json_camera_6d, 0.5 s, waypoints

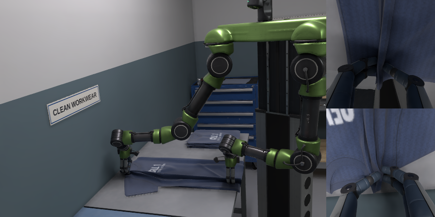R -202 355 1837, 7 97 25, -31 26 -91, 0, tips 0 -8 141, 12 9 144, -12 9 145. L 349 367 1645, 9 97 25, 31 -26 91, 11, tips 0 13 141, 12 -15 144, -12 -16 144. Base. Camera 805, -9 -97 -25
{"right": {"position": [-0.202, 0.355, 1.837], "rotation": [0.947, 0.011, -0.322, -0.313, 0.260, -0.913], "gripper": 0.000, "thumb": [0.000, -0.008, 0.141], "index": [0.012, 0.009, 0.144], "middle": [-0.012, 0.009, 0.145]}, "left": {"position": [0.349, 0.367, 1.645], "rotation": [-0.946, 0.004, 0.324, 0.312, -0.261, 0.914], "gripper": 0.011, "thumb": [0.000, 0.013, 0.141], "index": [0.012, -0.015, 0.144], "middle": [-0.012, -0.016, 0.144]}, "base": [0.000, 0.000, 0.000]}

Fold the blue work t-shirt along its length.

{"right": {"position": [-0.202, 0.355, 1.837], "rotation": [0.947, 0.017, -0.319, -0.312, 0.265, -0.912], "gripper": 0.000, "thumb": [0.000, 0.014, 0.129], "index": [0.012, -0.010, 0.135], "middle": [-0.012, -0.010, 0.134]}, "left": {"position": [0.348, 0.367, 1.646], "rotation": [-0.947, 0.004, 0.322, 0.310, -0.261, 0.914], "gripper": 0.031, "thumb": [0.000, 0.025, 0.146], "index": [0.012, -0.024, 0.147], "middle": [-0.012, -0.025, 0.147]}, "base": [0.000, 0.000, 0.000]}
